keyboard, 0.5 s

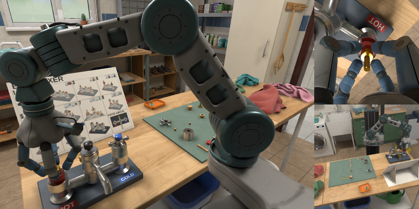R -257 351 379, 0 100 0, -90 0 -44, 31, tips 0 -25 157, 25 0 157, 0 25 158, -25 0 158. Base. Camera 478, 1 41 91, 100 -2 0

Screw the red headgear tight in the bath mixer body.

> q64
